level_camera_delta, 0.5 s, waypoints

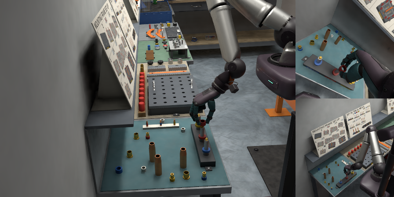R 180 633 1052, -2 100 -4, -100 -2 -1, 18, tips 15 30 124, 24 63 126, 6 63 125, -10 42 56, -22 42 51. Base. Camera 753, -3 45 89, 100 6 0

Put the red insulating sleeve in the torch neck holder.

R501512499499500500485t502516495i498490497m500494498r500500500l500500500 B500500500
